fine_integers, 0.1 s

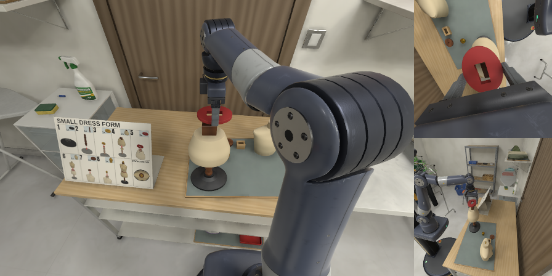R 485 176 1191, 1 0 -100, -100 -8 -1, 82. Base. Head 5 46. Camera 21 161 1555, 69 6 -72, 9 -100 0
48479,17597,119092,-23065,21215,-26,8236,0,0,0,856,8029

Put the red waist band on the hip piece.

47835,18949,117532,-23050,21198,59,7259,0,0,0,841,8027
